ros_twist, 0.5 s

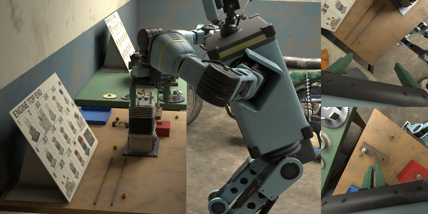R 401 -403 158, 1 0 -100, -70 71 -1, 6. L 389 332 316, 0 0 -100, -86 -51 0, 110. Base. Camera 292 1693 760, 4 -95 -32, -100 -6 3

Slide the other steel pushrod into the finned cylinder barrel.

right_twist: {linear: {x: 0.002, y: 0.042, z: 0.141}, angular: {x: -0.01, y: 0.00, z: 0.17}}
right_gripper: {position: 0.000}
left_twist: {linear: {x: 0.000, y: 0.000, z: 0.000}, angular: {x: 0.00, y: 0.00, z: 0.00}}
left_gripper: {position: 0.110}
cmd_vel: {linear: {x: 0.000, y: 0.000}, angular: {z: 0.000}}
